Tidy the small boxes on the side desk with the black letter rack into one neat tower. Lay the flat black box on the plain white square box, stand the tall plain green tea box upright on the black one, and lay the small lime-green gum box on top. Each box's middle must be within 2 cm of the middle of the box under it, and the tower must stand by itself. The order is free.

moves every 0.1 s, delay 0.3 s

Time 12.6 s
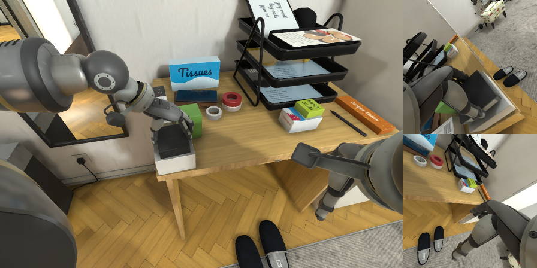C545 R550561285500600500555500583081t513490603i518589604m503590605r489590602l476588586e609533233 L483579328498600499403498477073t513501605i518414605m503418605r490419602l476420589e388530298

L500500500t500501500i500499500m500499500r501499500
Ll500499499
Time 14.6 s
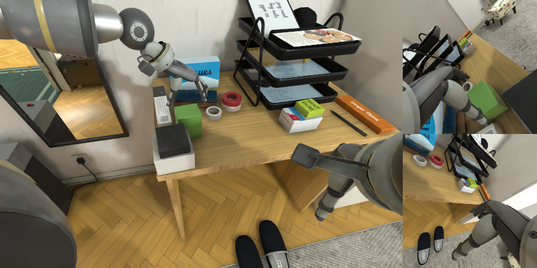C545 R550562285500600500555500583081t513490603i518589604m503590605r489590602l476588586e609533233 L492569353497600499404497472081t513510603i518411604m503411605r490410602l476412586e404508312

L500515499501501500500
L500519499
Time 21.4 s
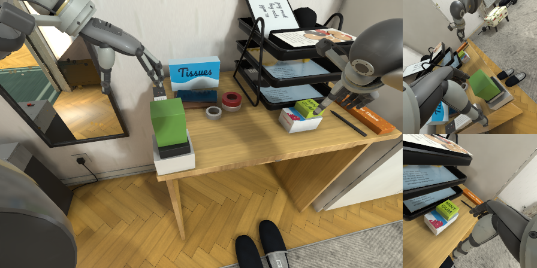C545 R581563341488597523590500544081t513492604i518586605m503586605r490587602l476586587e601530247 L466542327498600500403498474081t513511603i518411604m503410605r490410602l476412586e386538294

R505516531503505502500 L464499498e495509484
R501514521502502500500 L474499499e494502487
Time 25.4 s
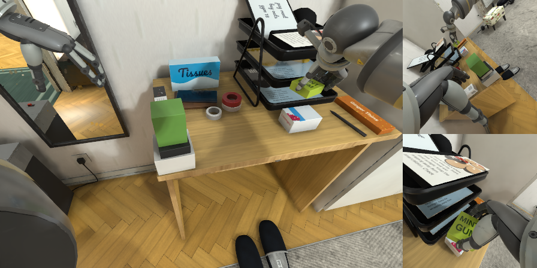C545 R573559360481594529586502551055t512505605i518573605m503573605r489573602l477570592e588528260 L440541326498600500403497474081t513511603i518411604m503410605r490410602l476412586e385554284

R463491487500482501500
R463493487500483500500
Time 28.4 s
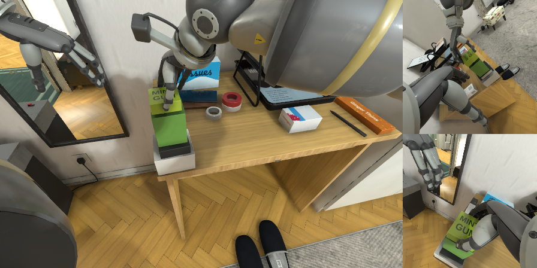C545 R483549329467594489475502597055t513505605i518573605m503573605r489573602l477570592e571517270 L440541326498600500403498474081t513511603i518411604m503410605r490410602l476412586e385554284

Rt499512500
hold
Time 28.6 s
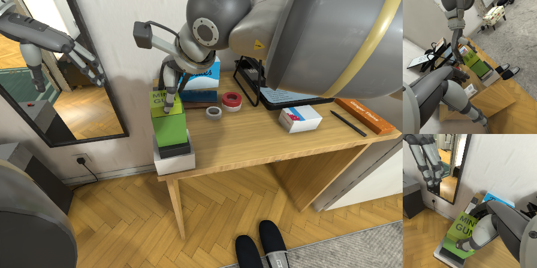C545 R483551328467594489475502597055t513505605i518573605m503573605r489573602l477570592e571516269 L440541326497600500403497474081t513511603i518411604m503410605r490410602l476412586e385554283

Rt499509500i499495500m500497499
R500500500t500503500i500498500m500499500r500499500
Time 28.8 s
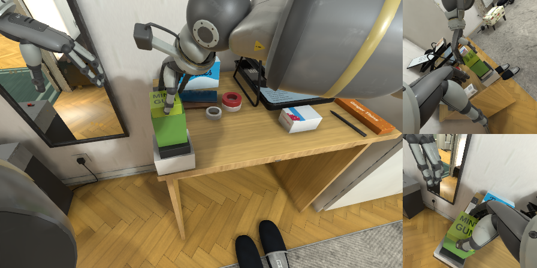C545 R483551328467594489475502597055t513505605i518573605m503573605r489573602l477570592e571516269 L440541326497600500403497474081t513511603i518411604m503410605r490410602l476412586e385554283

Rt501500500i500501500m500501500r500501500
Rt500499500l500501500
Ri500501500m500501500r500501500l500502500
Rt500499500i500501500m500501500r500502500l500502500
R500498500t500497500i500503500m500503500r500504500l500503500
R500491500t500494500i500506500m500506500r500507500l500507498e498487499
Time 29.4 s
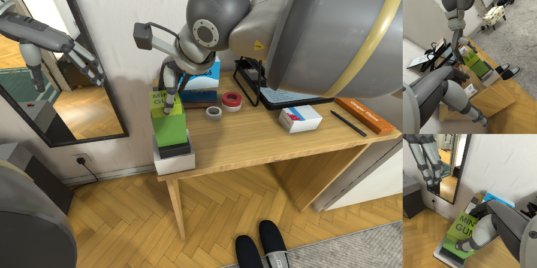C545 R483551328467594489475502597059t513503605i518574605m503575605r489574602l477571592e571516269 L440541326497600500403497474081t513511603i518411604m503410605r490410602l476412586e385554283

R500482500t500492500i500508500m500509500r500509500l500511496e498477497
R500472498t500492500i500508500m500509500r500508500l500510496e498476496
R501468494i500505500r500505500l500507497e501485496
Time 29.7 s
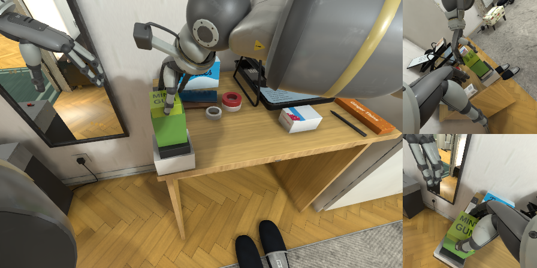C545 R483550328467594489475502597061t513502605i518576605m503576605r489576602l477573592e571515269 L440541326497600500403497474081t513511603i518411604m503410605r490410602l476412586e385554283

R504468484i500502500e507488494
R506471475
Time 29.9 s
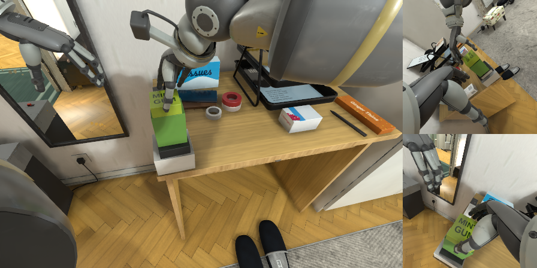C545 R483546328467594489475502597071t513497605i518581605m503581605r489582602l477579590e571510269 L440541326498600500403498474081t513511603i518411604m503410605r490410602l476412586e385554283

R507478471
R506486472
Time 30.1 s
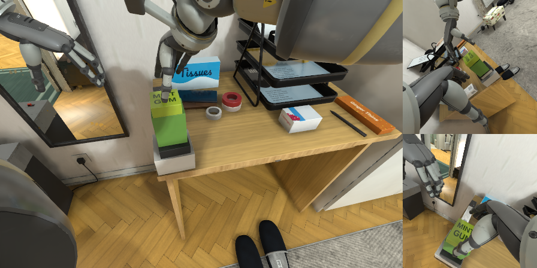C545 R483539327467594489475502597080t513493604i518586605m503586605r489586602l477584588e571507268 L440541326498600500403498474081t513511603i518411604m503410605r490410602l476412586e385554283

R504491478
R503495485
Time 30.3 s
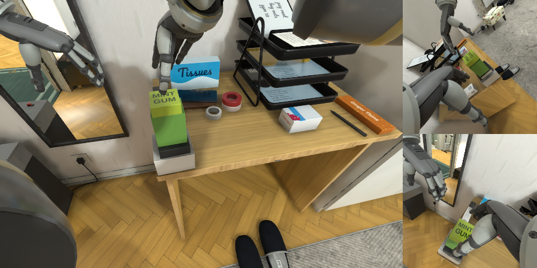C545 R484533322467594489475502597081t513492604i518586605m503586605r489587602l477585587e574503265 L440540326497600500403497474081t513511603i518411604m503410605r490410602l476412586e385554283

R502497492
hold
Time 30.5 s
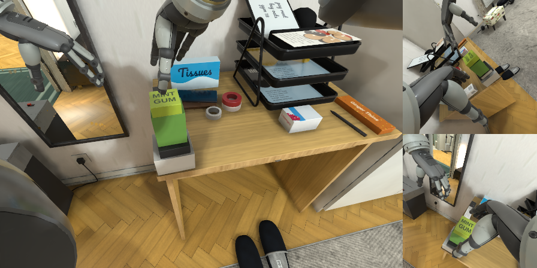C545 R486529316467594490475502597081t513492604i518586605m503586605r489587602l477586587e577501263 L440540326498600500403498474081t513511603i518411604m503410605r490410602l476412586e385554284

hold
hold
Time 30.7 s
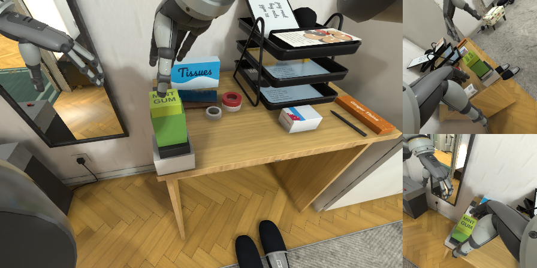C545 R486528312467594490475502597081t513492604i518586605m503586605r489587602l477586587e578500262 L440540326498600500403497474081t513511603i518411604m503410605r490410602l476412586e385554283

hold
hold
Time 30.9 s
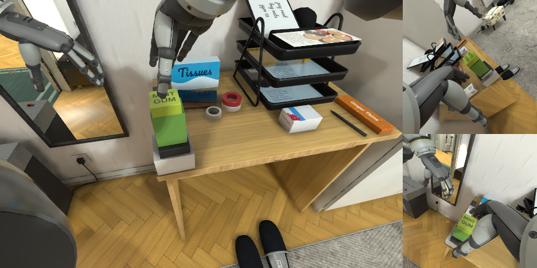C545 R486528311467594489475502597081t513492604i518586605m503586605r489587602l477586587e579500261 L440540326498600500403497474081t513511603i518411604m503410605r490410602l476412586e385554283

hold
hold
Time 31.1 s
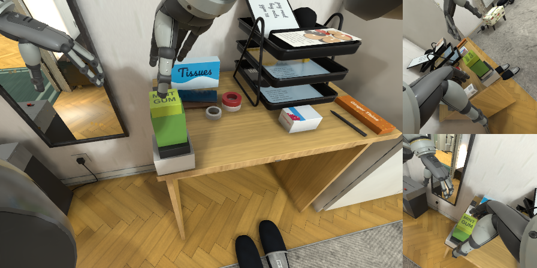C545 R486528311467594489475502597081t513492604i518586605m503586605r489587602l477586587e579500261 L440540326497600500403497474081t513511603i518411604m503410605r490410602l476412586e385554283

hold
hold
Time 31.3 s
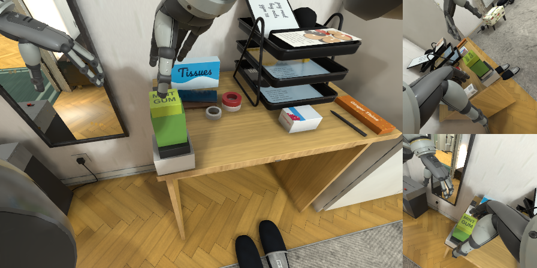C545 R486528311467594489475502597081t513492604i518586605m503586605r489587602l477586587e579500261 L440540326497600500403497474081t513511603i518411604m503410605r490410602l476412586e385554283

hold
hold
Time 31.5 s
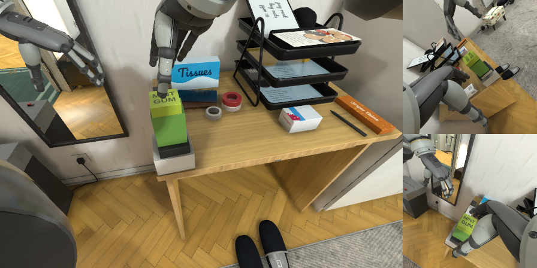C545 R486528311467594489475502597081t513492604i518586605m503586605r489587602l477586587e579500261 L440540326497600500403497474081t513511603i518411604m503410605r490410602l476412586e385554283

done
